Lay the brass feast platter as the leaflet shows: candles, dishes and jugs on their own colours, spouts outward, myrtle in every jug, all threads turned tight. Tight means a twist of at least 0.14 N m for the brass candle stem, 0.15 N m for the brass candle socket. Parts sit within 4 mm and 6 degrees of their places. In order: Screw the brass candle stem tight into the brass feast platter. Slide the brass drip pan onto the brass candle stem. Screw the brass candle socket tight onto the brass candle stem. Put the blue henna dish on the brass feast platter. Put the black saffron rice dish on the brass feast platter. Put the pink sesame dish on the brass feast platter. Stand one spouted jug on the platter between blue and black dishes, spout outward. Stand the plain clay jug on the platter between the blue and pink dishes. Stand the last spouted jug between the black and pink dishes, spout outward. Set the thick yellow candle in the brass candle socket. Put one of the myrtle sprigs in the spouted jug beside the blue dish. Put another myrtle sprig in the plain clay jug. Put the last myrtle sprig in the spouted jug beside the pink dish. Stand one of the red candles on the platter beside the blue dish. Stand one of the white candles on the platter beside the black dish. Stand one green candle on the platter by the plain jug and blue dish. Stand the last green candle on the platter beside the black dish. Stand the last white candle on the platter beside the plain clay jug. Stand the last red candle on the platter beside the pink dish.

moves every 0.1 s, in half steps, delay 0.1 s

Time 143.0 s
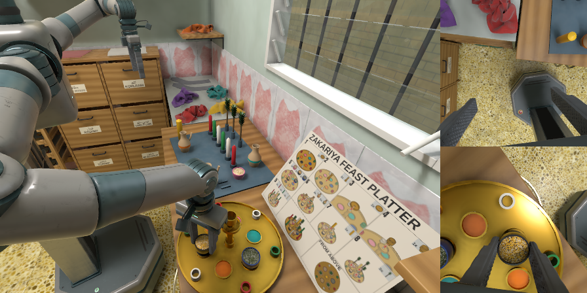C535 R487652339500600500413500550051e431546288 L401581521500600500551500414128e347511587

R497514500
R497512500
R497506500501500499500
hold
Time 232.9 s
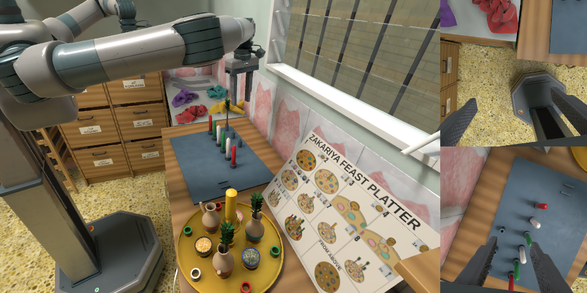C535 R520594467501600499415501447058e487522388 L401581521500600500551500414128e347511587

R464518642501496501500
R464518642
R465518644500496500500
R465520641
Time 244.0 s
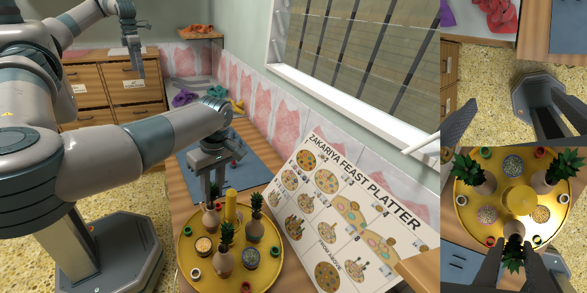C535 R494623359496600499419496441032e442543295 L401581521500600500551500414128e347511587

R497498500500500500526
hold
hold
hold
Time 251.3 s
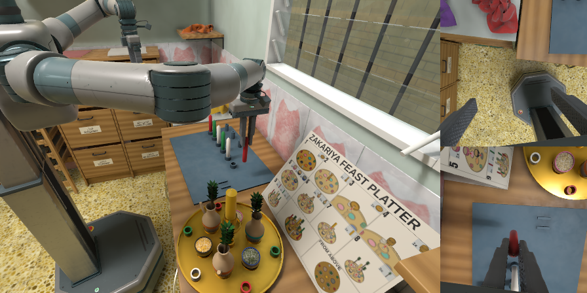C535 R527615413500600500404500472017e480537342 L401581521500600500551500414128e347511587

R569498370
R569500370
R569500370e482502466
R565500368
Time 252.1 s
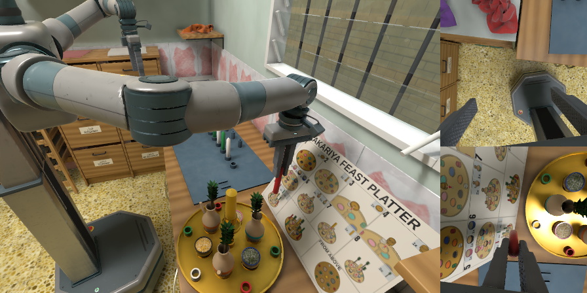C535 R548616371499600500404499472017e474539329 L401581521500600500551500414128e347512587

R519502355
R498504354
R477504356
R450504364e442500425
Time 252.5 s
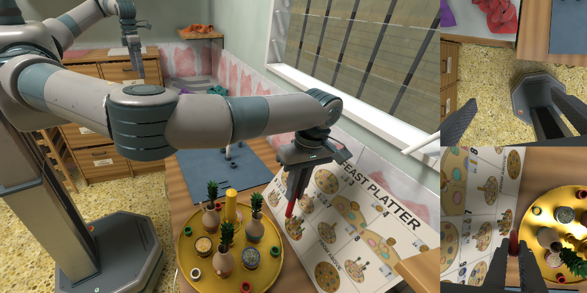C535 R550617350500600500404500472017e470540323 L401581521500600500551500414128e347512587

R426504374
R407504389
R393504398
R386506405
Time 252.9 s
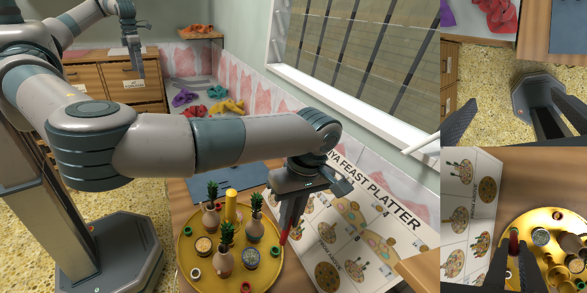C535 R537619328501600500404500472017e455541305 L401581521500600500551500414128e347511587

R385512409
R395524422
R412536436
R438544455
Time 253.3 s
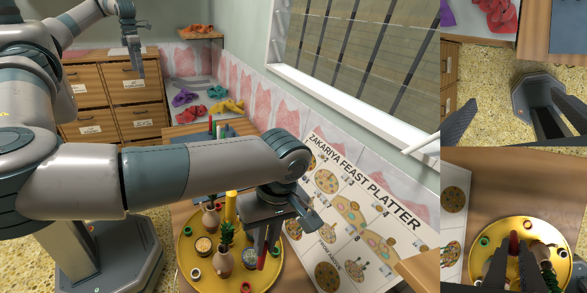C535 R520622315501600500404500472017e439543293 L401581521500600500551500414128e347512587

R460546473
R478536488
R489524495
R494512497
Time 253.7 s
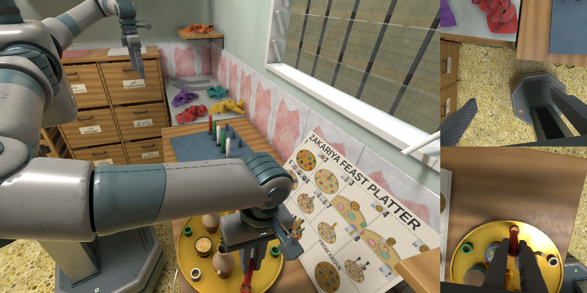C535 R516629312500600500404500472017e435543291 L401581521500600500551500414128e347512587

R496504499
hold
hold
hold
hold
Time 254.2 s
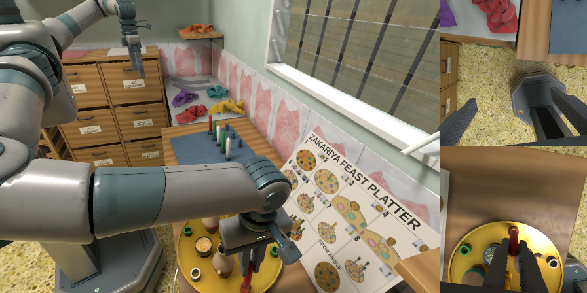C535 R516630311500600500404500473017e435543290 L401581521500600500551500414128e347511587

hold
R497496503
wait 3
R496502502
R496508502
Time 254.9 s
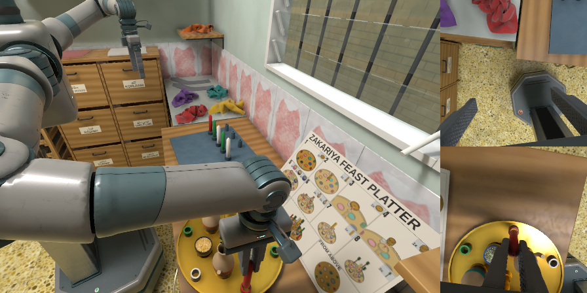C535 R516630312500600500404500472017e435543290 L401581521500600500551500414128e347511587

R496512502
R497514500
R499516501
R499518501
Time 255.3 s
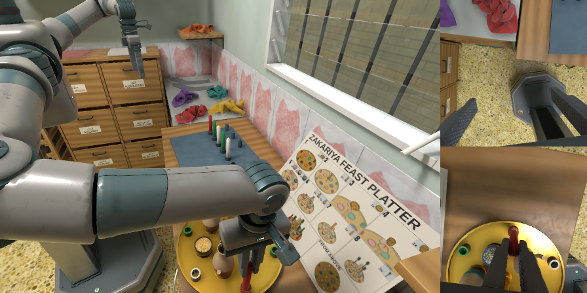C535 R516632312500600500404500472017e436543291 L401581521500600500551500414128e347511587

R497522500
R497522500
R497520500
R497514500
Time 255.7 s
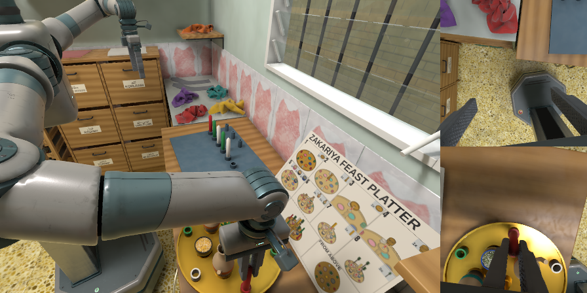C535 R516636312500600500404500472017e436544291 L401581521500600500551500414128e347511587

hold
R499502501
hold
hold
R497500500500500500517
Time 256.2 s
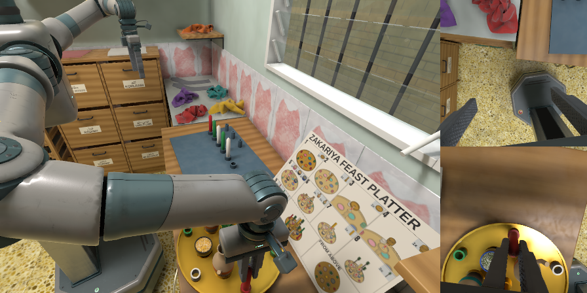C535 R516637312500600500404500473017e437544292 L401581521500600500551500414128e347511587

hold
hold
hold
hold
hold
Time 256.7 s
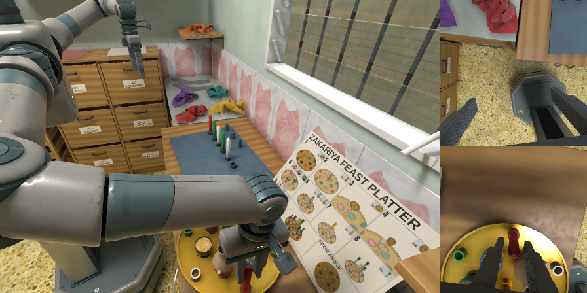C535 R516638312500600500404500472034e437544292 L401581521500600500551500414128e347511587

R497496503
R499494501
R499482501
R497464500
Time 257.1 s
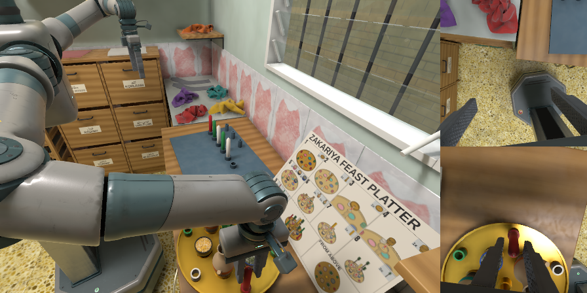C535 R516637312500600500404500472034e437544292 L401581521500600500551500414128e347511587

R496440502
R496416502
R497390503
R499370504500498500500e490498496
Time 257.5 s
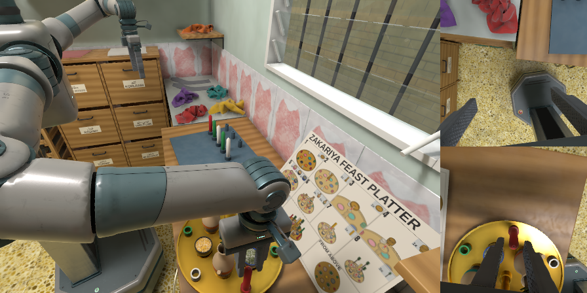C535 R516626312500600500404500472034e434543290 L401581521500600500551500414128e347511587

R503358514e500498503
R506358528500496500500e516496510
R513372553
R520392580500496500500
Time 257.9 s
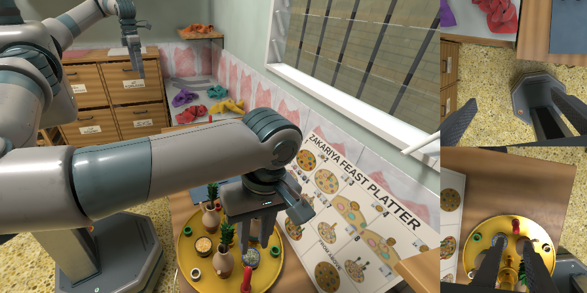C535 R516607314501600500404501471034e434543290 L401581521500600500551500414128e347512587

R528430607499496501500
R533466625499496501500
R533498636499496501500
R526518641500496500500e572486558
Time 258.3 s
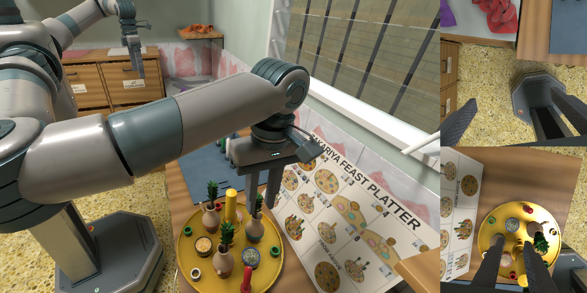C535 R522596333500600499405500469034e446540297 L401581521500600500551500414128e347512587

R516526642501496499500e566488558
R506530644503496500500e562488557
R498530644503494500500e561492558
R492530644
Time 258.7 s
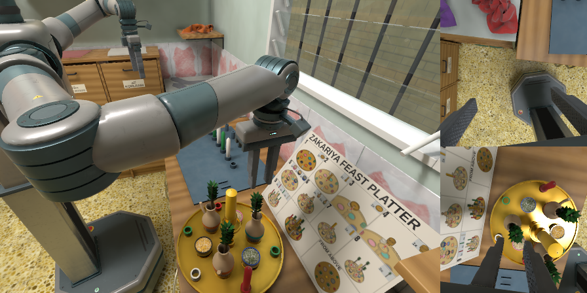C535 R525601356500600500406500467034e456539306 L401581521500600500551500414128e347511587

R486530645500494500500
R482530643
R478532642500496500500
R475532642501496499500
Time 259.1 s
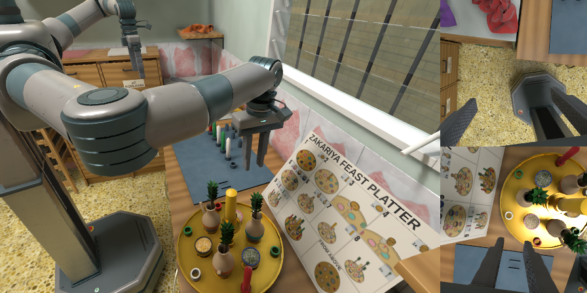C535 R523607379500600499407499465034e465538316 L401581521500600500551500414128e347511587

R472530642501496499500e556504578
R469530642501496499500e557502588
R469530642503496500500e556504592
R468532641501496501500e555506599
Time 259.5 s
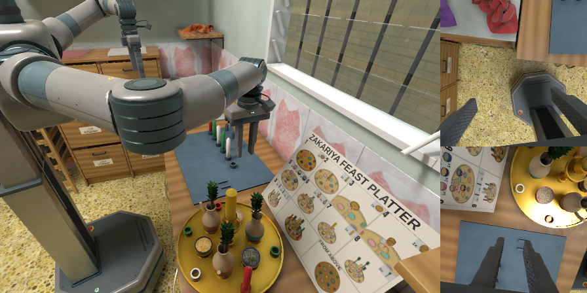C535 R519612401500600499407500463034e474539329 L401581521500600500551500414128e347511587

R467530642503496500500e550506601
R466530639500496500500e549512608
R466530639501496499500e544514611
R468530638500494500500e541516616
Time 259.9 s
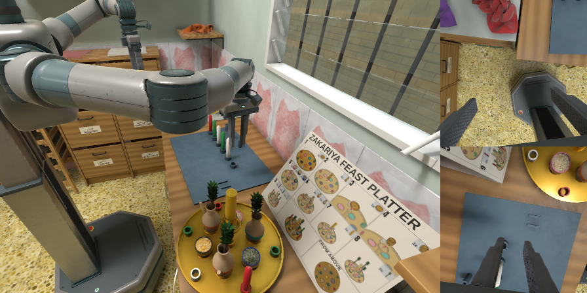C535 R515616421500600499408500461034e480540341 L401581521500600500551500414128e347511587

R469528628
R473524612501496499500
R478518590501496499500
R483514570501496499500
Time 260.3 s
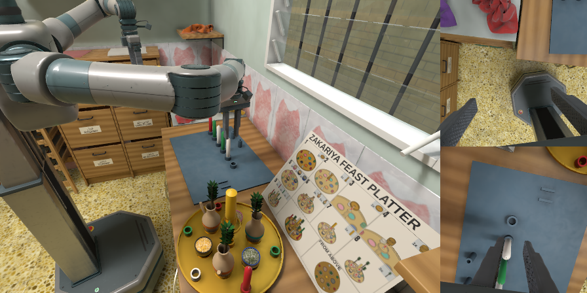C535 R510622442500600499409500458034e487542361 L401581521500600500551500414128e347511587

R488508547
R492506528503496500500
R495502514
hold
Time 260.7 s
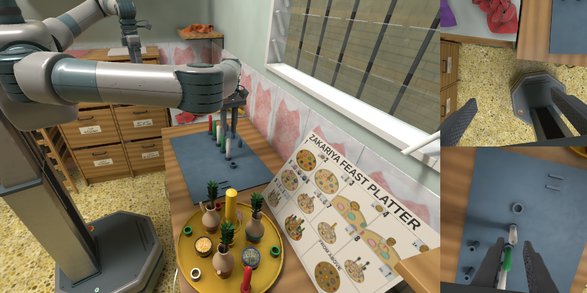C535 R509623449500600500410500456034e488544367 L401581521500600500551500414128e347511587

R497498500500500500500
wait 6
R500498497
hold
hold
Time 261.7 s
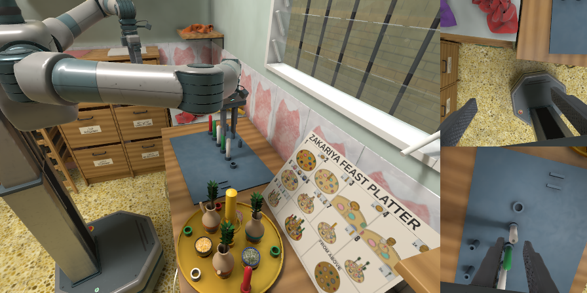C535 R509623449500600500410500456034e488544367 L401581521500600500551500414128e347511587

hold
R497508500
R497522500
R497538500
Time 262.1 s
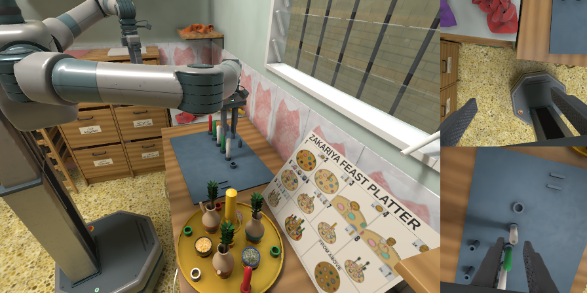C535 R509624449500600500410500456034e488544367 L401581521500600500551500414128e347511587

R499550499
R499556499
R497552497
R497540500
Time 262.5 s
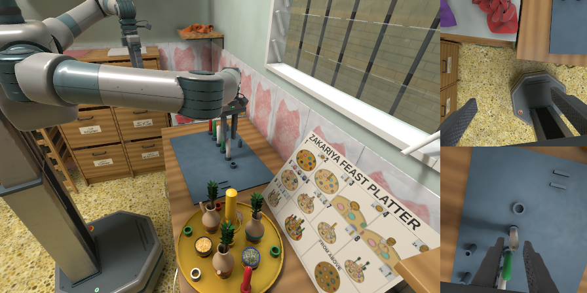C535 R509633448500600500410500456034e488548368 L401581521500600500551500414128e347511587

R497528500
R497516500
hold
hold
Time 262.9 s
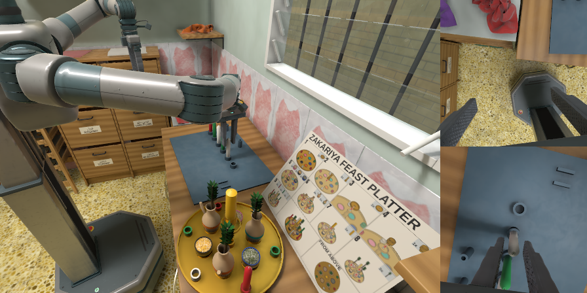C535 R509637449500600500410500456034e487551368 L401581521500600500551500414128e347511587

hold
R499498499500500500466
hold
hold
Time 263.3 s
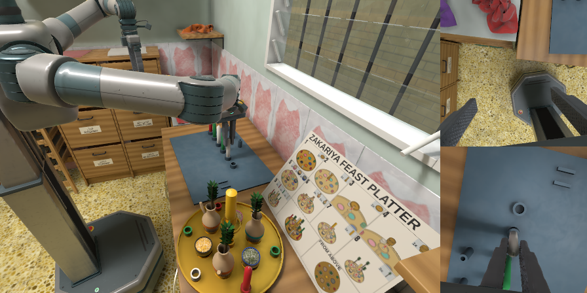C535 R509637449500600500410500456017e487551368 L401581521500600500551500414128e347511587

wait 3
R497488500
R499472499
R497446497e501468496
R493424487
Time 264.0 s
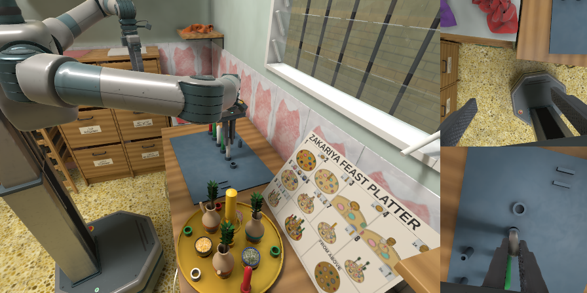C535 R509635449500600500410500456017e488549368 L401581521500600500551500414128e347511587

R478408465
R460404437
R445420406
R435442386
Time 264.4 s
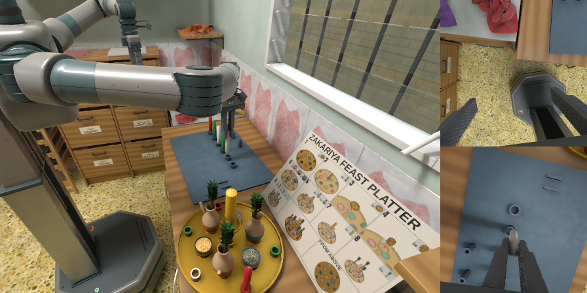C535 R506621443501600500410501456017e486541358 L401581522500600500551500414128e347511587

R428468373
R425486367
R422498367e443500371
R420504366e435498371
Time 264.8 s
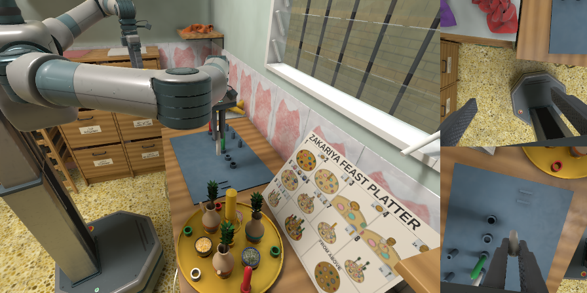C535 R495616424501600500410501456017e478540337 L401581521500600500551500414128e347511587

R420506366
R422508365
R426508363
R430508362
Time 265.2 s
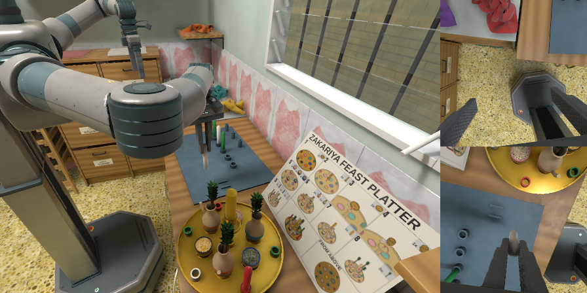C535 R483617403501600500410501456017e465541316 L401581521500600500551500414128e347511587

R436508361
R440508360
R449508357
R457508354
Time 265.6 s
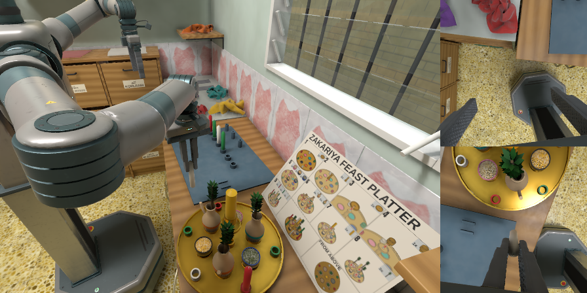C535 R475618383500600500410500456017e451542302 L401581521500600500551500414128e347511587

R472510352
R485512350e357504427
R505512353e376504442
R524512357e396506459
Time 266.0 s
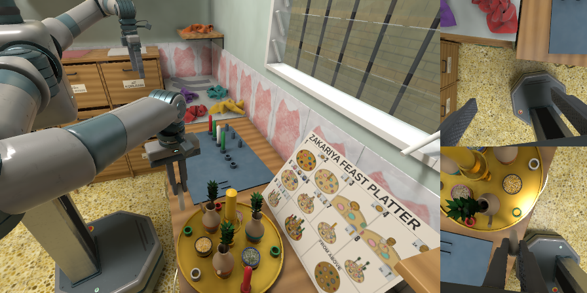C535 R470620360500600501410500456017e427543287 L401581521500600500551500414128e347511587

R541512359e422506472
R552514364
R552518376
R547520393
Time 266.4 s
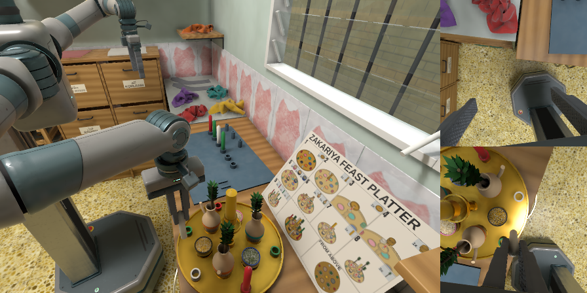C535 R476623335499600501410500456017e411543280 L401581521500600500551500414128e347511587

R538524417
R527526443
R516526466e506508503
R508520483e503504500
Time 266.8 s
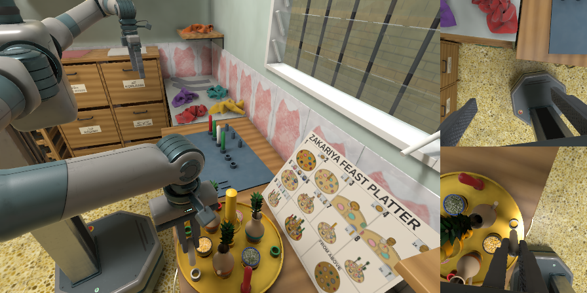C535 R482627322499600500410500456017e410543280 L401581521500600500551500414128e347512587

Re504504501
hold
hold
R496498502
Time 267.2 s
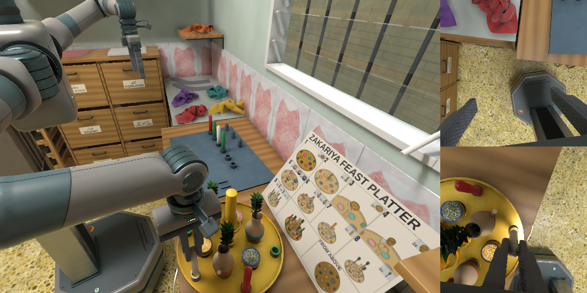C535 R483629320500600500410500456017e410544280 L401581521500600500551500414128e347512587

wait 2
R497498500
hold
R497504500
R497508500
R497514500
R497514500
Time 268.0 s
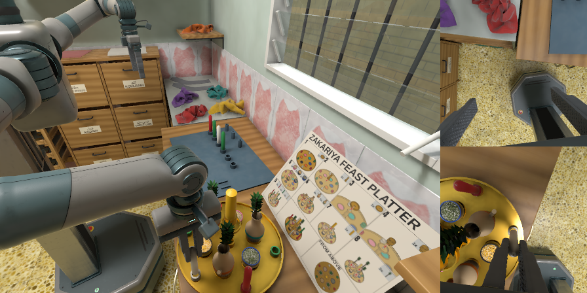C535 R483630320500600500410500456017e410543280 L401581521500600500551500414128e347512587

R497516500
R499518501
R499522501
R497524500
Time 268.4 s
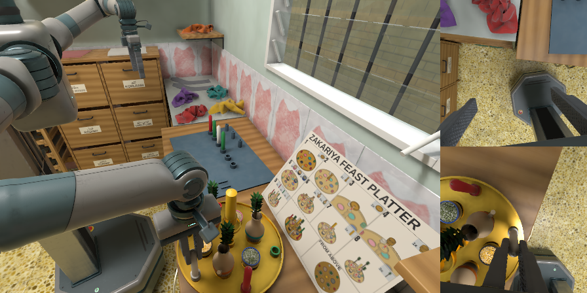C535 R483634320500600500410500456017e411543280 L401581521500600500551500414128e347512587

R496520502
R497514500
R496508502
hold
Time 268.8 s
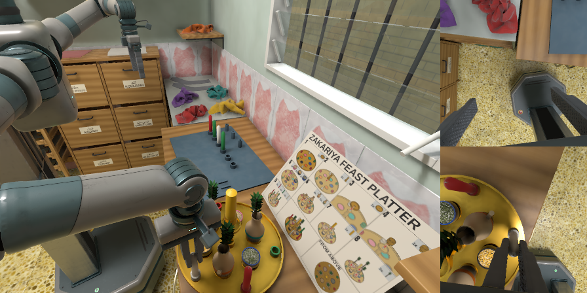C535 R483637320500600500410500456017e412543281 L401581521500600500551500414128e347512587

hold
hold
R497498500
hold
hold
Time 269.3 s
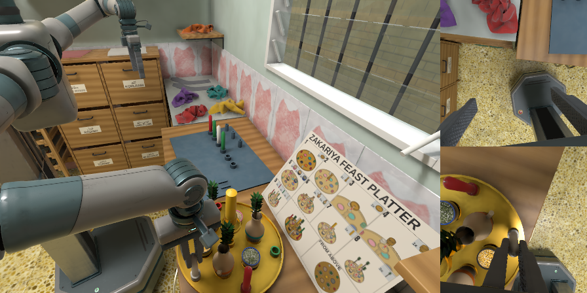C535 R483637320500600500410500456017e412543281 L401581521500600500551500414128e347512587

hold
hold
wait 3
R497498500500500500517
hold
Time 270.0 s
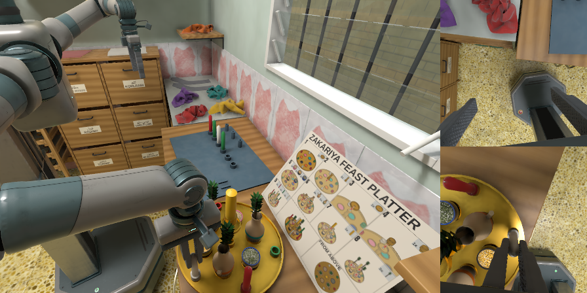C535 R483637320500600500410500456031e412543281 L401581521500600500551500414128e347512587

R499500501
hold
hold
hold
